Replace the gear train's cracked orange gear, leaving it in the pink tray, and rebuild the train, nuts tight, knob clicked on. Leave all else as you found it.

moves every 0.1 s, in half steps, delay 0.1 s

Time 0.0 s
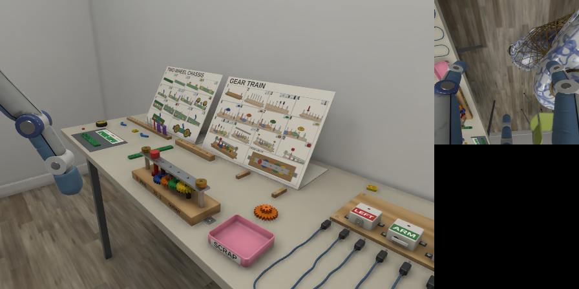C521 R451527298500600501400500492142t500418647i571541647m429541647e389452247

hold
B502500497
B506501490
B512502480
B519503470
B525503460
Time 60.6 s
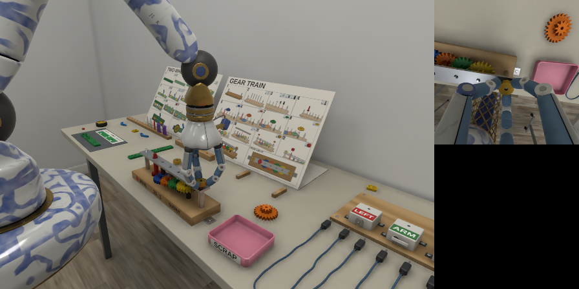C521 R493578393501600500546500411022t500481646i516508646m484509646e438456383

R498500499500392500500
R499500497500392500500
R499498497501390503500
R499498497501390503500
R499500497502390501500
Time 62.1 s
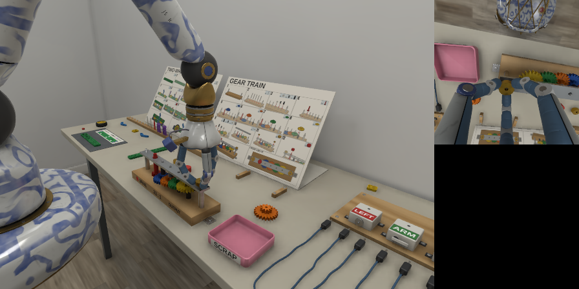C521 R493578393500600500455500589022t500481646i516509646m483509647e447455365

R502498501500390500500
R502500501500392500500
R500500500502392501500
R500498500502390501500
R499498502501390498500
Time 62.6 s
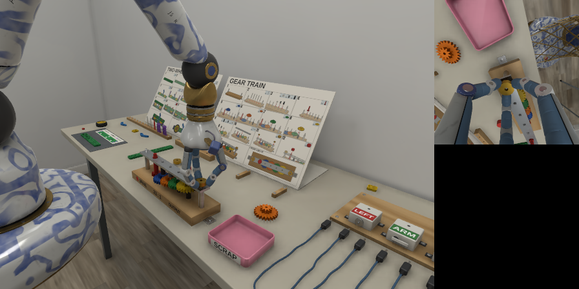C521 R493578393500600500400500506022t500481646i516509646m483509647e450456358

R499500502501398498500
R499498502502436501500e514508473
R499498502502478501500
hold
R499498502500500500500
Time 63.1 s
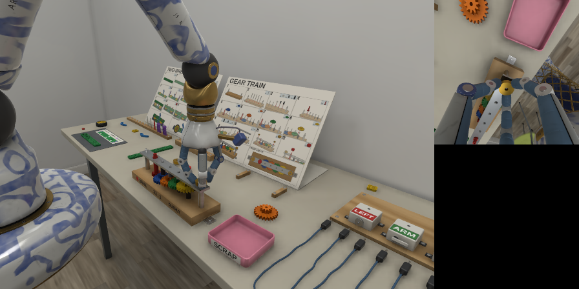C521 R493578393500600500420500440022t500481646i516509646m483509647e453458352

Rt500507497i490496496m511494495
R499498502500502500500t500502499i497499499m504498499
R499496502500506500500t500499500i501500500m499500500e501502494
R499496502500518500500t500499500i501500500m499500500e503502490
R500496500500536500500t500498500i501501500m498500500
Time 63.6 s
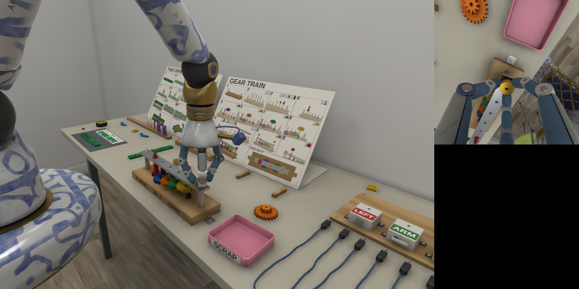C521 R493578393500600500418500442025t500480646i518510647m483510647e453458351

R498498499500566500500t500498500i501501499m498501499
R498500499500594500500t500498500i501502499m497501499
R500500500499606502500
R500500500499608502500t500499500i502501500m498501500
R500500500498608499500t500499500
